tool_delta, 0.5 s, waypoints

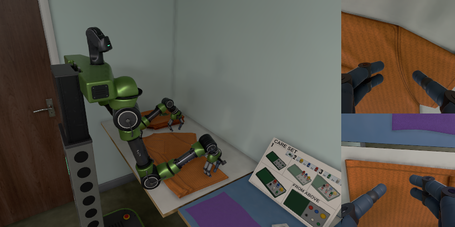R 260 842 1010, -1 100 0, -77 -1 -64, 36, tips 0 -27 146, 12 26 146, -12 26 147. L 60 842 1518, 0 100 0, 95 0 31, 45, tips 0 32 146, 12 -30 146, -12 -31 146. Base. Camera 919, 1 42 91, 100 -3 0

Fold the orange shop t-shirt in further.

R514406513500500501501t500500500i500500500m500500500 L486646514500500501501t500501499i500500500m500500500 B500500500
